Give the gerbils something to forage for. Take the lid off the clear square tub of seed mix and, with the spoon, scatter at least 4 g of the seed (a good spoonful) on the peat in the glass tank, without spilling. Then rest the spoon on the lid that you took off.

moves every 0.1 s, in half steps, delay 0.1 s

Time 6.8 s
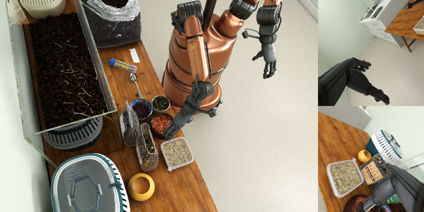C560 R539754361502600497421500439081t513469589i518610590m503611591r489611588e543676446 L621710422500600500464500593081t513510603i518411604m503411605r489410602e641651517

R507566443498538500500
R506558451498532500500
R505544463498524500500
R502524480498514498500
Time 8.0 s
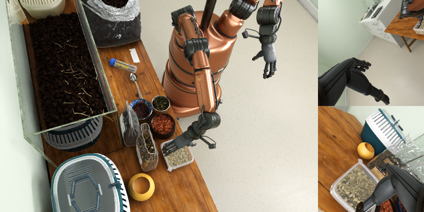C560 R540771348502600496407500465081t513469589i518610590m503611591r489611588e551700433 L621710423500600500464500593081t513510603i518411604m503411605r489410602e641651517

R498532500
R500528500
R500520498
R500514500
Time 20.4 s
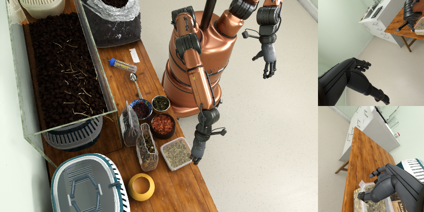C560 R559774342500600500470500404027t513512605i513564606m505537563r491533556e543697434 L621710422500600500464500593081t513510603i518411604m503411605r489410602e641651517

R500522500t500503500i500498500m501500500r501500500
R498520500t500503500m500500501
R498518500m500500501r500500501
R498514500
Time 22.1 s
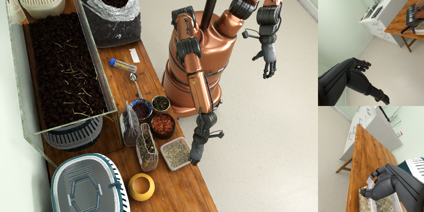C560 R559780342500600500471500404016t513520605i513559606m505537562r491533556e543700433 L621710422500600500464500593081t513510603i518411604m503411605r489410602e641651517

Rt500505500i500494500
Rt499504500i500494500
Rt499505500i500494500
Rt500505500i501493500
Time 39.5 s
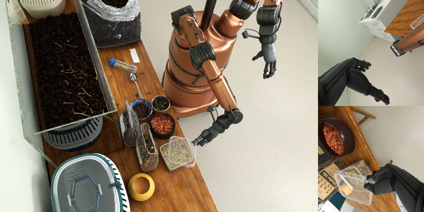C560 R558772360418495443496600497000t512533604i520543606m505544605r492534549e559705433 L621710422500600500464500593081t513510603i518411604m503411605r489410602e641651517

R502470504493500513500
R502476502495500510500
R502482502495500506500
R500490500r500501499
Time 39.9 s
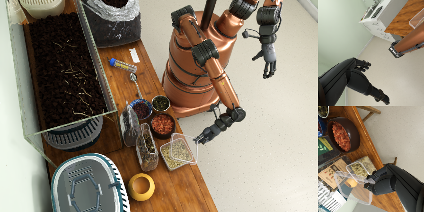C560 R559767360419487443489599492000t512533604i520543606m505544605r492535548e562703433 L621710422500600500464500593081t513510603i518411604m503411605r489410602e641651517

hold
hold
hold
R494498521500506496500e486490501
R485498543501512492500
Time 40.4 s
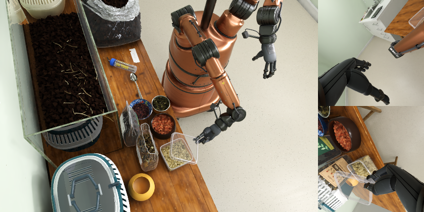C560 R558766361419487444489599492000t512533604i520543606m505544605r492536547e560702434 L621710422500600500464500593081t513510603i518411604m503411605r489410602e641651517

R475496564503516488500
R470496581503520486500
R467498591501524486500
R467500593501524486500
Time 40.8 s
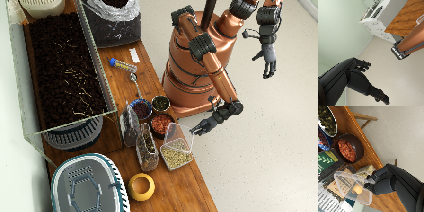C560 R553766376411495454497600494000t512533604i520543606m505544605r492536547e554692437 L621710423500600500464500593081t513510603i518411604m503411605r489410602e641651517

R467502591501524490500e463464515
R465504593501526492500e465470513
R466508595502528494500e471474514
R468508595502528496500e475476514
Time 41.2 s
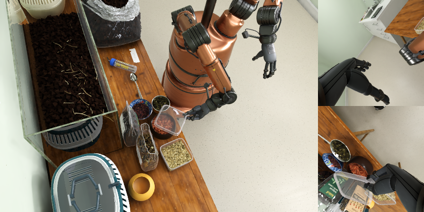C560 R546767396404502471503600495000t512533604i520543606m505544605r492536547e547685440 L621710422500600500464500593081t513510603i518411604m503411605r489410602e641651517

R466508595502526496500
R465508593500526496500
R465510593500526496500
R465510593502526496500
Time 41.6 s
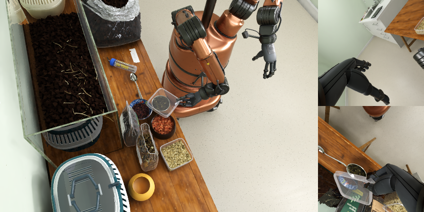C560 R538768418401504490505600494000t512533604i520543606m505544605r492536547e542680443 L621710423500600500464500593081t513510603i518411604m503411605r489410602e641651517

R465510591502526496500
R467514589500526496500
R474526572500522496500
R480542554502516496500e483522485
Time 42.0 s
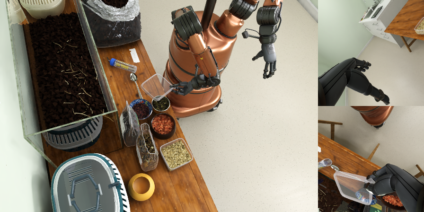C560 R531771438401507508506600494000t512533604i520543606m505544605r492536547e538678445 L621710423500600500464500593081t513510603i518411604m503411605r489410602e641651517

R487552535502512496500e488532477
R490552521500508496500
R495542512500504496500
R497530510500504496500
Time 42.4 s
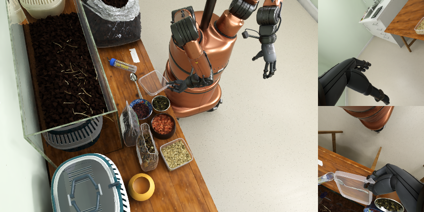C560 R529782445402510516509599493000t512533604i520543606m505544605r492536547e536685441 L621710422500600500464500593081t513510603i518411604m503411605r489410602e641651517

R498516504
hold
R500500500
hold
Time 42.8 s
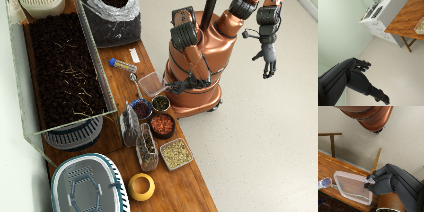C560 R528785446402511518510599493000t512533604i520543606m505544605r492536547e536686440 L621710423500600500464500593081t513510603i518411604m503411605r489410602e641651517

R500500502
R500506500
R502514500
R502524500
R502528498
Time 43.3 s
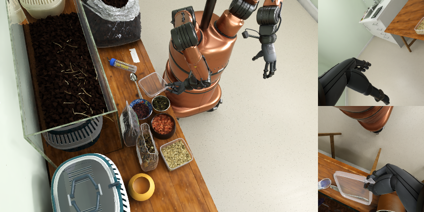C560 R529787446402511518510599493000t512533604i520543606m505544605r492536547e537689438 L621710423500600500464500593081t513510603i518411604m503411605r489410602e641651517

R500526498
R500518500
R500512502
R500508500500498500500
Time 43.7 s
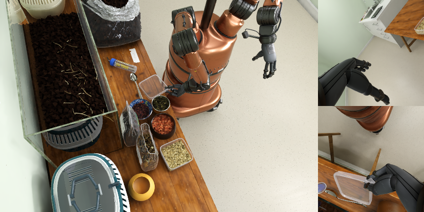C560 R529792446402511518510599493000t512533604i520543606m505544605r492536547e538693436 L621710422500600500464500593081t513510603i518411604m503411605r489410602e641651517

R500504500
hold
hold
Rt502516494i498491496m500493496
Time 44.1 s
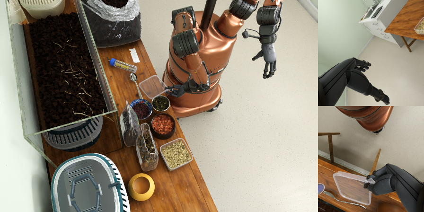C560 R529793446402511517510599493000t512533604i520543606m505544605r492536547e539693436 L621710423500600500464500593081t513510603i518411604m503411605r489410602e641651517

Rt501500500i500499500m500499500
Rt500498500i500502500m500502500
Rt500496500i500506501m500504500
Rt500491500i499512499m500511500r500499502
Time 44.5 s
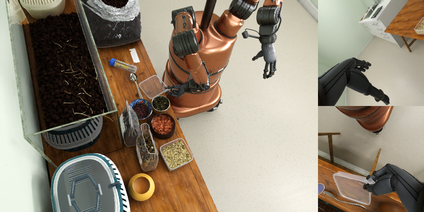C560 R529793446402511517510599493003t512530605i520544606m505547605r492536547e539693436 L621710422500600500464500593081t513510603i518411604m503411605r489410602e641651517

Rt501487499i501516499m500512500r500499504
Rt501491500i500513498m500509500r500499504
Rt501496500i500506499r500499505
Ri500501500r500499505
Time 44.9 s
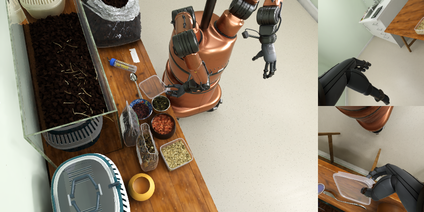C560 R529793446402511517510599493027t513519604i520559605m505558605r492535551e539693436 L621710422500600500464500593081t513510603i518411604m503411605r489410602e641651517

Rt500501500i500499500
hold
Rr500500501
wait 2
R508500499
R518500497
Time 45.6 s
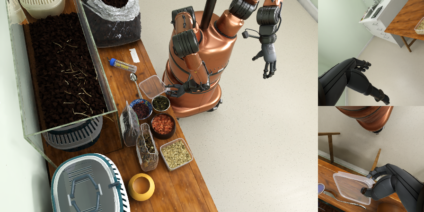C560 R529793446402511517510599493026t513520604i520558605m505558605r492534555e539693436 L621710422500600500464500593081t513510603i518411604m503411605r489410602e641651517

R528498496
R534494495
R536484495
R534474495
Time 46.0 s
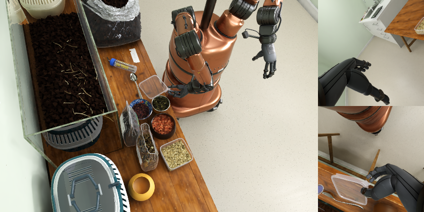C560 R535792445402511517510599493026t513520604i520558605m505558605r492534555e543693436 L621710422500600500464500593081t513510603i518411604m503411605r489410602e641651517

R526472498
R518476499
R508484499
R502494500
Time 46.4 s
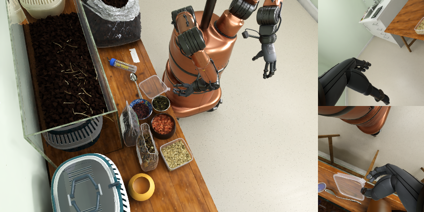C560 R540787444402511517510599493026t513520604i520558605m505558605r492534555e544690437 L621710423500600500464500593081t513510603i518411604m503411605r489410602e641651517

hold
hold
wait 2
R500490500e494494498 L500490500e500490500
R500476500e494480498 L500474500e500476500
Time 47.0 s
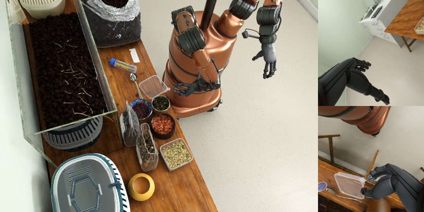C560 R540786444402511517510599493026t513520604i520558605m505558605r492534555e544690437 L621710423500600500464500593081t513510603i518411604m503411605r489410602e641650517

R500460500e498462500 L500460502e500462500
R500450500e498452504 L500450502e500456502
R500448502e498450504 L500448500e500456502
R500454502e498456502 L500454500e500458500
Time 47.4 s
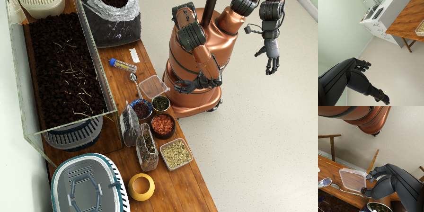C560 R540777444402511517510599493026t513520604i520558605m505558605r492534555e543680438 L621701423500600500464500593081t513510603i518411604m503411605r489410602e641642518

R500456500e500456500 L500456500e500458500
R500458500e500458500 L500458500e500458500
R500462500e502462498 L500460500e500458500
R500470500e503470494 L500470500e500458498
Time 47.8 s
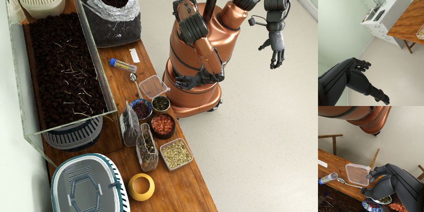C560 R540768444402511517510599493026t513520604i520558605m505558605r492534555e543671438 L621692422500600500464500593081t513510603i518411604m503411605r489410602e641632518

Le500474498
hold
L500500502
R500496500
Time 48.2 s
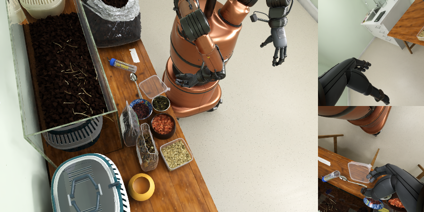C560 R540766444402511517510599494026t513520604i520558605m505558605r492534555e544669437 L621689422500600500464500593081t513510603i518411604m503411605r489410602e641629517

hold
hold
Rt500498501i500503501m500497499
Rt500489502i499513502m499487490
Rt500478501i496521501m500480475
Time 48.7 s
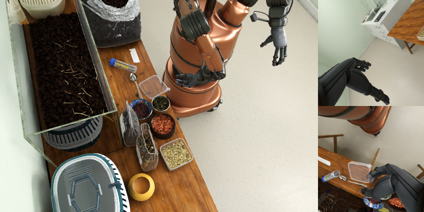C560 R540765444402511517510599493027t513519605i520560606m505557604r492534555e544669437 L621689423500600500464500593081t513510603i518411604m503411605r489410602e641629517

Rt500474499i495524499m500481466
Rt500479497i495519497m501491472
Ri496511497m501498482
Rm500500491
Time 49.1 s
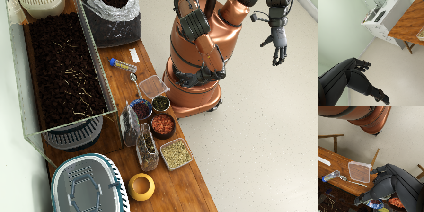C560 R540765444402511517510599493056t512493604i514587605m505536569r492534555e544669437 L621689423500600500464500593081t513510603i518411604m503411605r489410602e641629517

hold
R498500500t500505501i499496501m500500498
R492498495496498494500t501511499i500489498
R481498488491494489500t500514493i500489497
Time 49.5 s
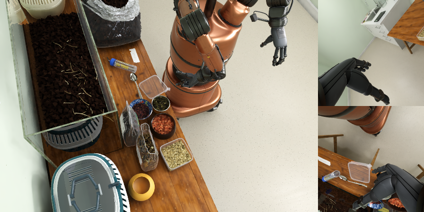C560 R540765444402511517510599493056t513493604i512586605m505536563r492534555e543668437 L621689423500600500464500593081t513510603i518411604m503411605r489410602e641629517

R468496481485488483500t500513488i500487487
R458496475480486478500t499510488i500489488
R452494472480484474500t501511492i501490491
R451496470480482474500t501511496i501490497
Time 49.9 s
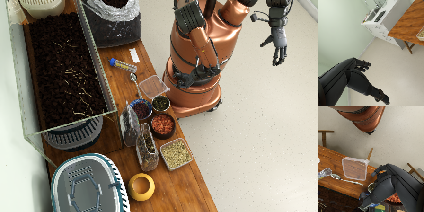C560 R533765439404527506525595483031t513509593i513569593m505536563r492534555e533660444 L621689423500600500464500593081t513510603i518411604m503411605r489410602e641629517

R451496470480482474500t501509498i501495499
R452498474482484471500t500504499i500495500
R450500478486482471500i501495500
R448502480490480471500t500499500
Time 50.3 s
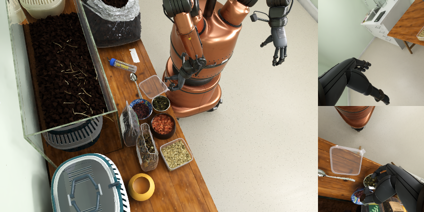C560 R522766432412546490547584474018t514518590i514561591m505536563r492534555e520652454 L621689423500600500464500593081t513510603i518411604m503411605r489410602e641629517

R451506486493480468500t500501500
R451510492499480468500
R454512498506480469500t500502500i500497499m500500499
R456512502510480469500t501502500i499500500m500501500
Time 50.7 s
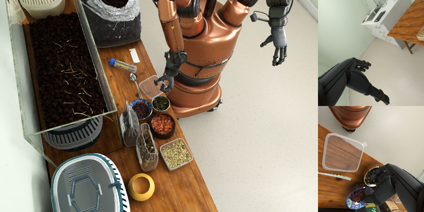C560 R512768429427564476568570480015t514519590i515557591m505536563r492534555e510648464 L621689423500600500464500593081t513510603i518411604m503411605r489410602e641629517

R460516507514482471500i500498500m500500499
R465518509516482473500i500501500m500500501
R471518508518482472500i500501500
R471518510518480472500e529516462
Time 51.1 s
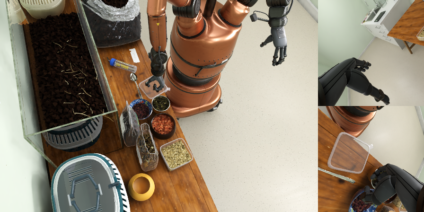C560 R505772430446580475584555496013t514521590i514557591m505536562r492534555e512648463 L621689423500600500464500593081t513510603i518411604m503411605r489410602e641629517

R469518513520480474500e507526465
R465520517522482476500e493536466
R467520515522482476500
R467520515522482476500m500500499
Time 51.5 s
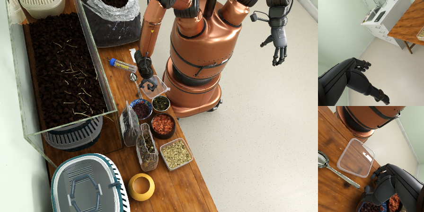C560 R499776433466592481592537516014t514521590i514558591m505536563r492534555e511655456 L621689423500600500464500593081t513510603i518411604m503411605r489410602e641629517

R467520515522482474500
R469520515522482474500
R475518510518484478500
R481514508513488485500
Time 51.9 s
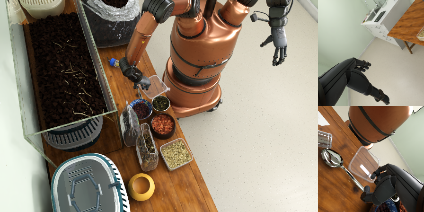C560 R493781436486599493593515533014t514521590i514558591m505536562r492534555e507667449 L621689423500600500464500593081t513510603i518411604m503411605r489410602e641629517

R490506505507494491500
hold
R500500500
hold
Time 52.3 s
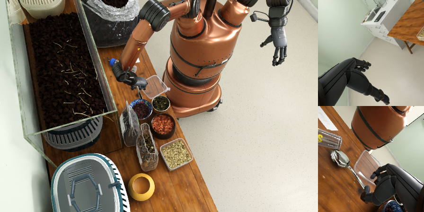C560 R491782437492600497593508537014t514521590i514558591m505536562r492534555e506670448 L621689423500600500464500593081t513510603i518411604m503411605r489410602e641629517

hold
hold
R502504500e507504491
R504510500e511510487
R506516500e511512487
